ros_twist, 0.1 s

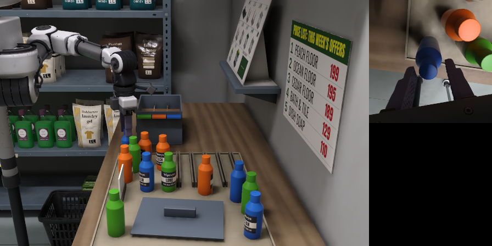R 515 143 121, -1 0 -100, 38 -92 0, 42. Base. Camera 668 -1063 587, 3 94 -34, 100 -3 1

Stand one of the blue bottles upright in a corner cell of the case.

twist: {linear: {x: 0.000, y: 0.001, z: 0.007}, angular: {x: -0.09, y: 0.00, z: 0.00}}
gripper: {position: 0.002}
cmd_vel: {linear: {x: 0.000, y: 0.000}, angular: {z: 0.00}}
